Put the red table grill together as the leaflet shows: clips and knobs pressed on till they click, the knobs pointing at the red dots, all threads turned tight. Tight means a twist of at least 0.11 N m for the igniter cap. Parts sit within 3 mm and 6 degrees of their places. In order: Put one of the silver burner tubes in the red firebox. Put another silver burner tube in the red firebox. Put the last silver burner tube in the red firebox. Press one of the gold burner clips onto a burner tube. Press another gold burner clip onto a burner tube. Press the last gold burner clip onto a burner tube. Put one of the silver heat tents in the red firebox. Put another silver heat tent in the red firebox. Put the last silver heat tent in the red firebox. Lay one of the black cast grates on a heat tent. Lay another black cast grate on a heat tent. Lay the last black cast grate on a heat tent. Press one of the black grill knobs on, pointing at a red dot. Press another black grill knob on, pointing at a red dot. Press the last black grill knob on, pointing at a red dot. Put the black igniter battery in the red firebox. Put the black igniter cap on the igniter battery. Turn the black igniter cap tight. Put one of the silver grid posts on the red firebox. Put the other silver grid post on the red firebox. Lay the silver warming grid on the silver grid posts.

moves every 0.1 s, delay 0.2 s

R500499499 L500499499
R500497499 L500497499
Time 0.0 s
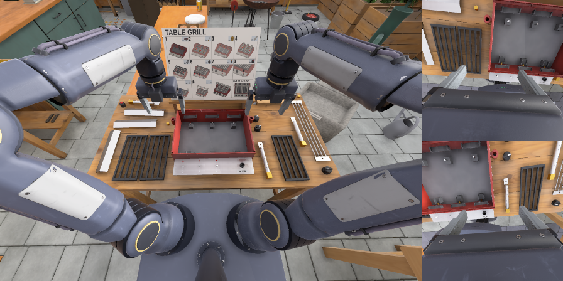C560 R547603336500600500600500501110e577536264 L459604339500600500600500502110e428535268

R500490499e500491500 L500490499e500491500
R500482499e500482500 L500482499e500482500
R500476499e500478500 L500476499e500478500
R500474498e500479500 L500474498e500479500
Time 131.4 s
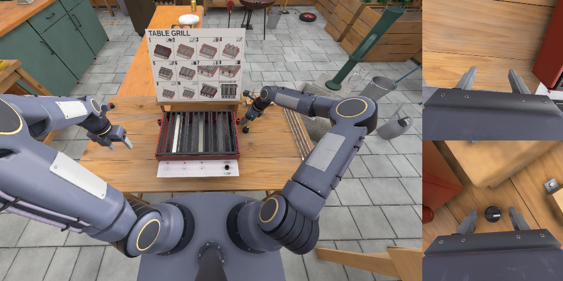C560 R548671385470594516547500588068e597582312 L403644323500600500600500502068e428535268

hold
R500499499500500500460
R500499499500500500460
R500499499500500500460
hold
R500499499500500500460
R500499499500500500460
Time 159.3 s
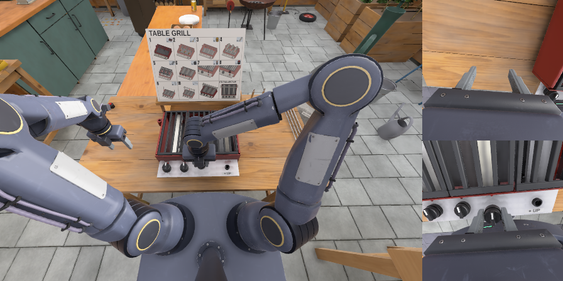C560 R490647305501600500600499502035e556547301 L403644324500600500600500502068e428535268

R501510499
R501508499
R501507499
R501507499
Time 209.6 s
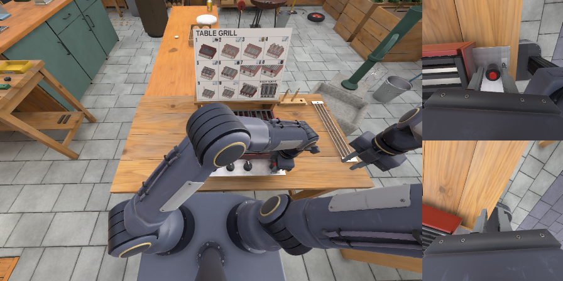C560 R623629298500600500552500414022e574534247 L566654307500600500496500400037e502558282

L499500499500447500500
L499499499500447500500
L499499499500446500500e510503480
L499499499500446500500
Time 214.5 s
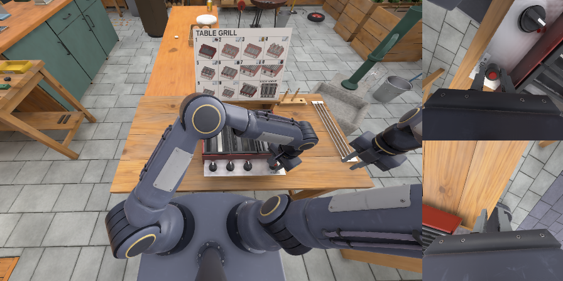C560 R623629298500600500552500414022e574534247 L567654306500600500456500590030e494566302

hold
L498500500500500500510
L498500500500500500508
hold
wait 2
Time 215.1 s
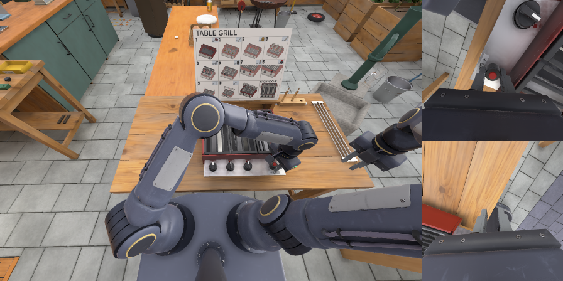C560 R623629298500600500552500414022e574534247 L566654307500600500460500592032e493567302

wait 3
L500499498
hold
L499500498
hold
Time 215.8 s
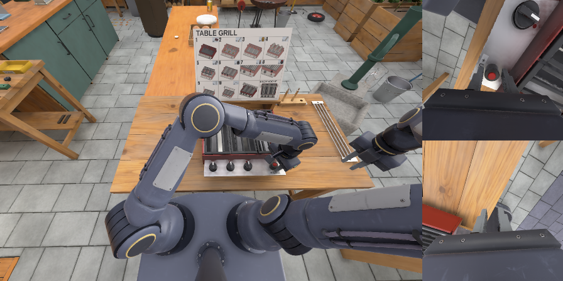C560 R623629298500600500552500414022e574534247 L566654307500600500460500592037e493567302

L499499499
hold
L499491499
L498477499
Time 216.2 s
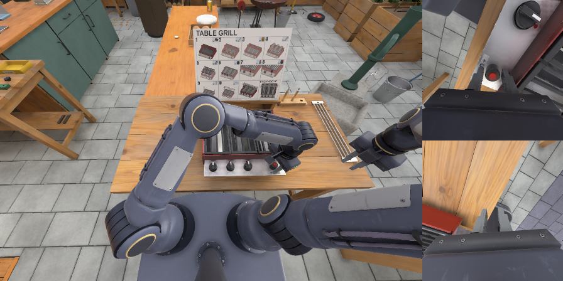C560 R623629298500600500552500414022e574534247 L567654306500600500460500592037e493567302

L487469500500498500500
L468470502501493500500
L452476504500484500500
L443482504500474500500
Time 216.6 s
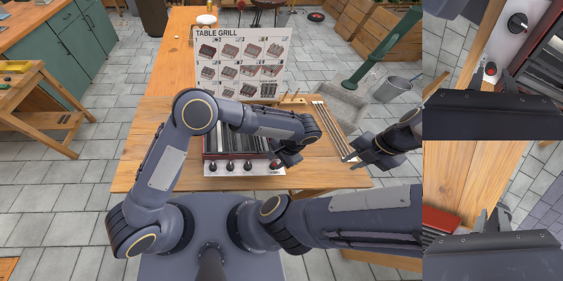C560 R623629298500600500552500414022e574534247 L563645307500600500458500591037e490563301

L440488504500467500500
L439491505500464500500
L439492505499464500500
L440493504499465501500e457479476
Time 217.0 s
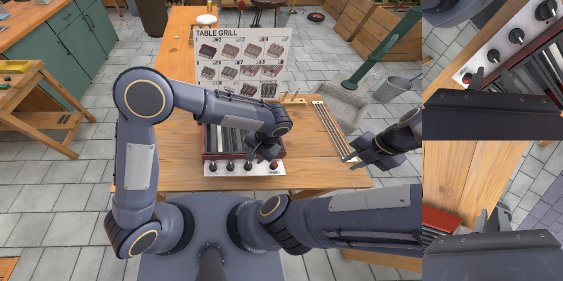C560 R623629298500600500552500414022e575534247 L539637309501600500426500567037e470550299

L439494504500465501500e459481472
L440494504500465501500e460484471
L441494505500465500500e462487470
L441494505500466500500
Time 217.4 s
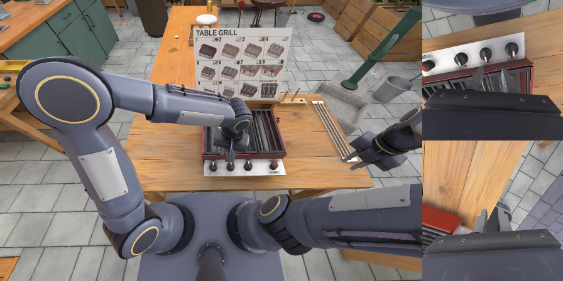C560 R623629298500600500552500414022e575534247 L513635311501600500402500519037e450540288

L441494504500466501500
L441494504499466501500
L439494505499465500500
L439494505500465500500
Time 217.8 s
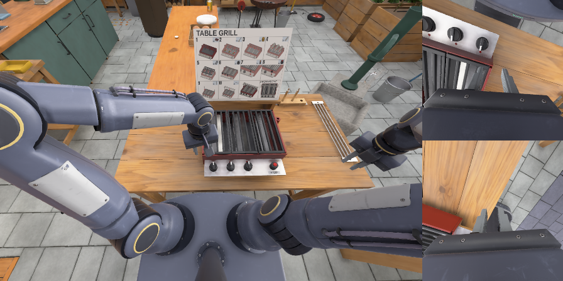C560 R624629298500600500552500414022e575534248 L488632313500600500405501468037e434535275

L443494504500468501500
L447494504500473501500
L452495504500479501500
L462496503500489501500
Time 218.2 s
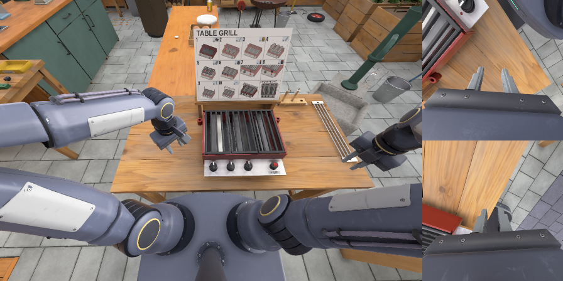C560 R624629298500600500552500414022e575534248 L462630316501600500433501426037e424535260

L474497502500495501500
L490499500
hold
hold
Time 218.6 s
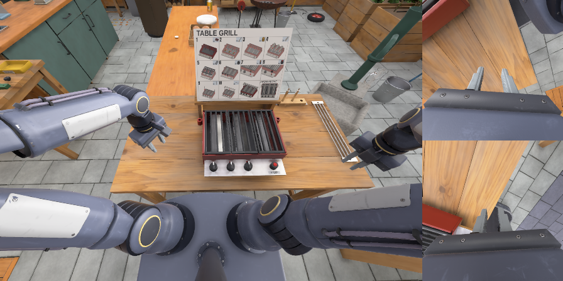C560 R624629298500600500552500414022e575534248 L448629317501600500446500416037e421535253

hold
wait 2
L500500500
hold
L499499500
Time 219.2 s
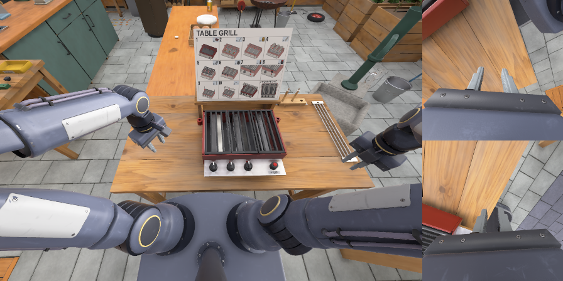C560 R624629298500600500552500414022e575534248 L448629317500600500446500416037e421535253

L499499500
hold
B500499500
B500492500
B500480500
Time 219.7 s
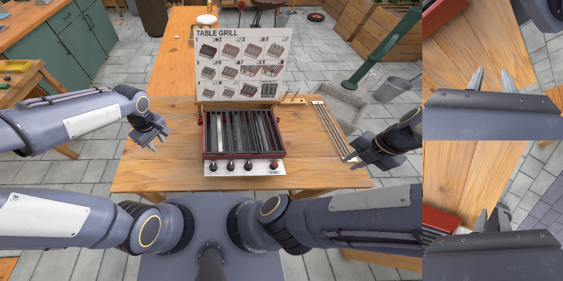C560 R624629298500600500552500414022e575534248 L448629317500600500446500416037e421535253

B499466500
B499455499
B499446499
B499441499
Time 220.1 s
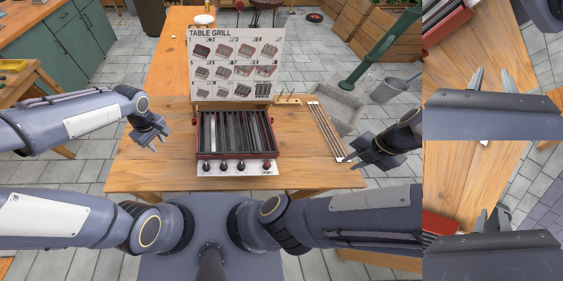C560 R624628298500600500552500414022e573534247 L449629317500600500446500416037e419535253

B498443500
B498445500
B499453499
B500464499
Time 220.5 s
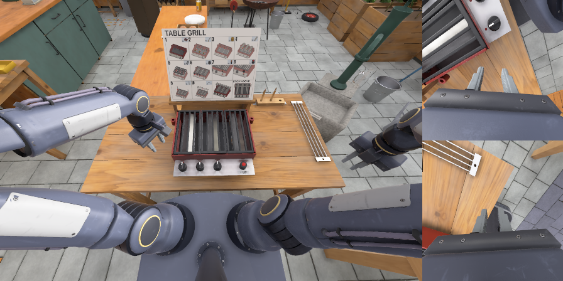C560 R623629298500600500552500414022e572534247 L448629317500600500446500416037e417535253

B500478500
B500490500
hold
R498499499
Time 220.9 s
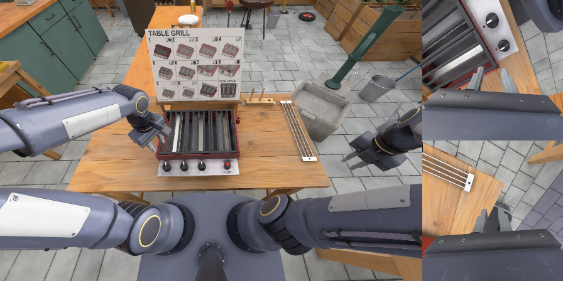C560 R623629298499600500552500414022e573534247 L448629317500600500446500416037e419535253

hold
hold
hold
hold
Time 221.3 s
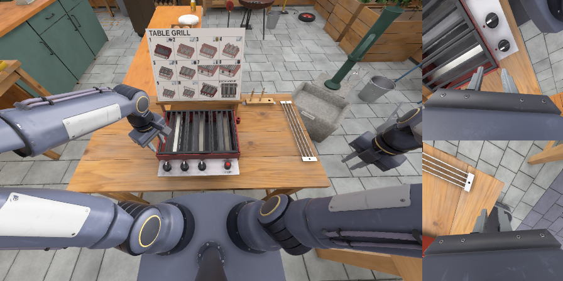C560 R623629298500600500552500414022e575534247 L448629317500600500446500416037e421535253

R493500512500499500505 L487500501
R485501527501498499500 L473500503
R479501540501494498500 L461500505
R475501548502490497500 L453499505
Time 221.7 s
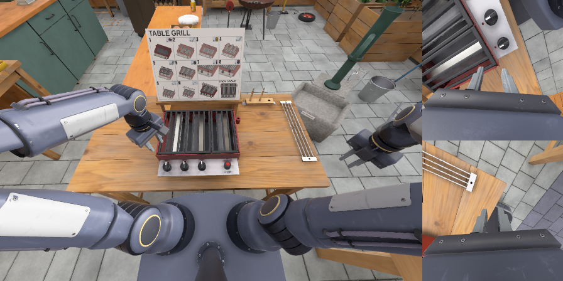C560 R622629302500600500552500415022e575534248 L445629318500600500446500416037e420535253

R473502553503487496500 L447499506
R471502556504484496500 L445500507
R471502559504483496500 L448500507
R471502559504484497500 L454500505
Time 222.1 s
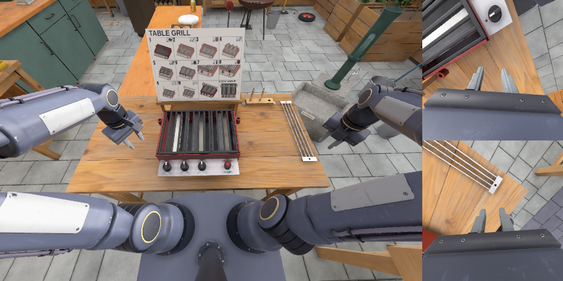C560 R611630323504600504566500424027e580536255 L424629321501600500446500416037e420535250

R471502557505485497500 L463500504
R470501557505484497500 L472500502
R471501556505484497500 L485499501
R470502558506483497500
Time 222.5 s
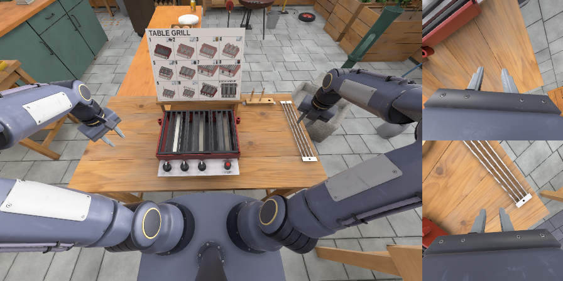C560 R598631349508599511582500443027e585540269 L405629323501600500445500416037e420536254

R472502557506484498500
R471501557505484498500
R470501559506484498500
R470502558506484499500e493527541 L500500499
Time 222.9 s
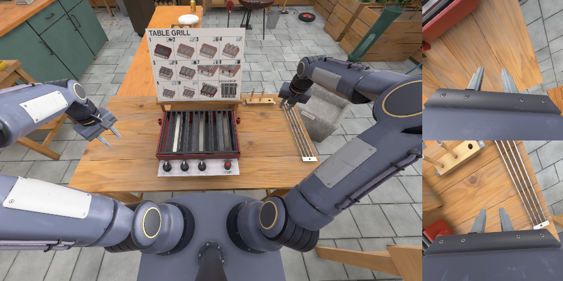C560 R585632374507598520593500465027e585547286 L403629323500600500446500416037e419536255

R471501558506484499500e492530541
R471501558506484499500e487533542
R472501553506486499500
R475502548505489500500
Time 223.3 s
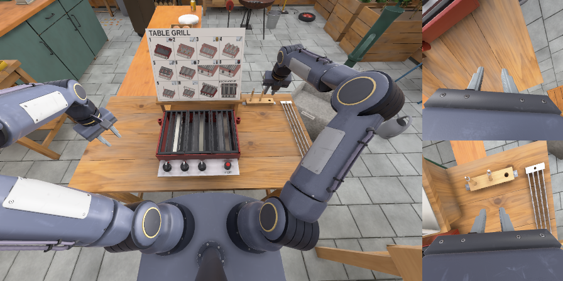C560 R572633400503596529599500488027e582559305 L403629323500600500445500416037e419536254

R481501538503494500500
R487500527
R494499515501499500500
R499499504
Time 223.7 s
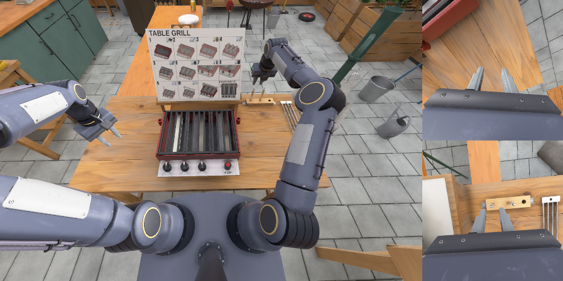C560 R562634419499594533600500502027e573573320 L403629323500600500446500416037e420536254

R501499499
hold
hold
hold
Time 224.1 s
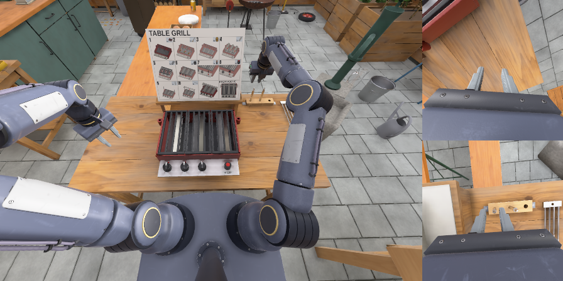C560 R561634422499594534600500502027e569578324 L403629323500600500446500416037e420536254

hold
R501499498
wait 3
R501512499
R502526499
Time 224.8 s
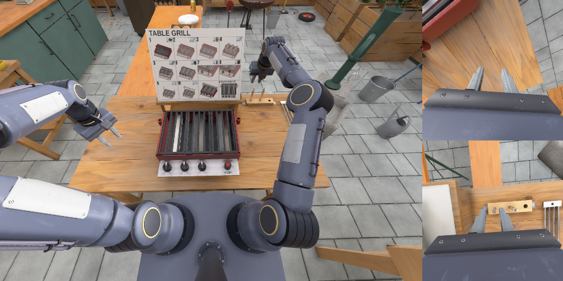C560 R561634422499594534600500502027e569577324 L403629323500600500446500416037e420536254

R502536499
R501538499
R500531499
R500521499
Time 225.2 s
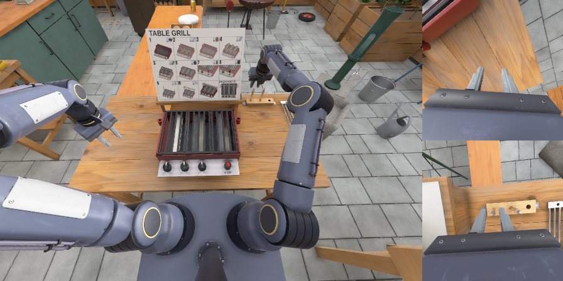C560 R561644422499594534600500502027e571580325 L403629323500600500446500416037e420536254

R501510499
hold
R500499498
hold
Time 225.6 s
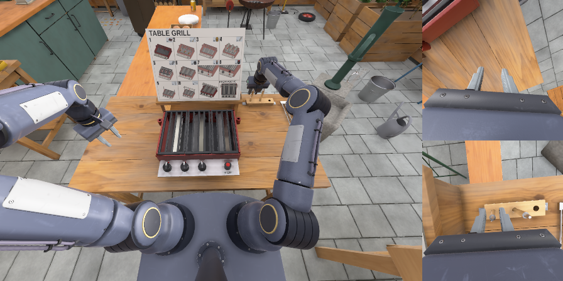C560 R561654422499594534600500502027e572583326 L403629323500600500446500416037e420536254

hold
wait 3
R500498500
hold
hold
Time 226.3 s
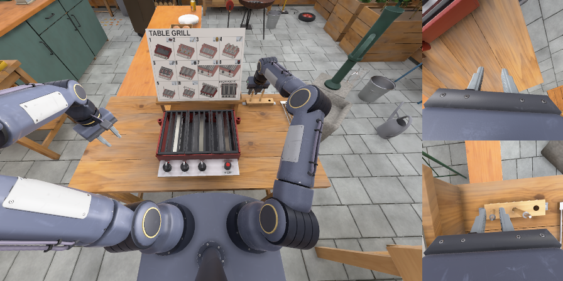C560 R561654422499594534600500502027e572583326 L403629323500600500446500416037e420536254

hold
R500500498500500499473
hold
hold
hold
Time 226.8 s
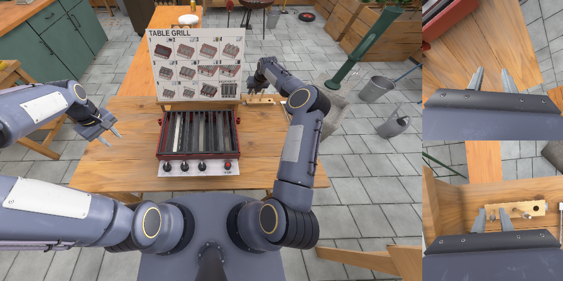C560 R561654422500594534600500502027e571583326 L403629323500600500446500416037e419536254

hold
hold
R500492499
R500481499
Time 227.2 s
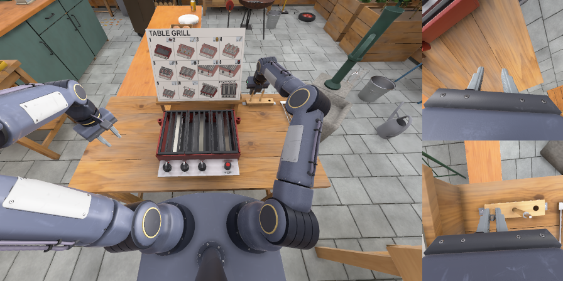C560 R561654422500594534600499502011e571583326 L403629323500600500446500416037e420536254

R500472491
R501468476
R502467462500498500500e520460469
R502468453500496501500
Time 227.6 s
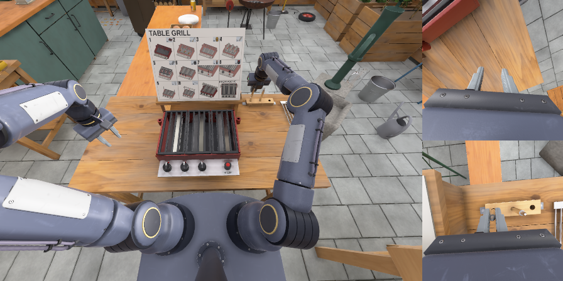C560 R561648421500594534600499502011e572579324 L403629323500600500446500416037e420536254

R500468448500495501500
R498469446499494500500
R490471447499494500500
R478473450499494500500
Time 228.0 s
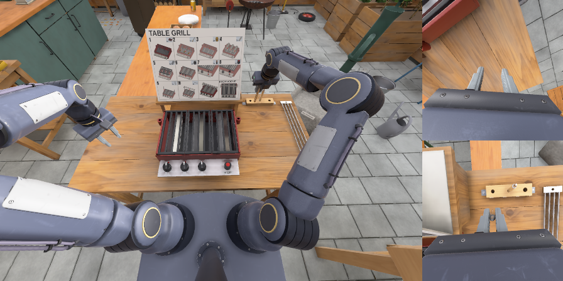C560 R562634402498594535600500507011e580560307 L403629323500600500446500416037e419536254

R465478458499494500500
R453482466499493500500
R446488474499493500500
R441491481500494501500
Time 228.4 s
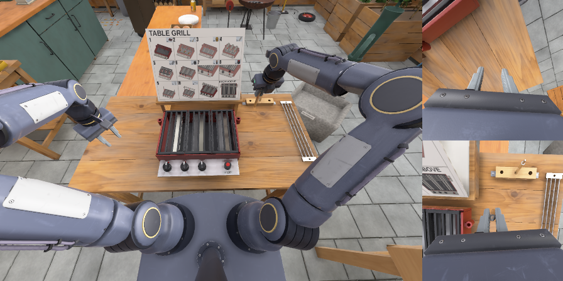C560 R553622382495594534599499516011e581547290 L403629323500600500446500416037e419536255

R440495487500494501500
R440497491500494500500e481504517
R439498494500494500500
R440499494500494500500
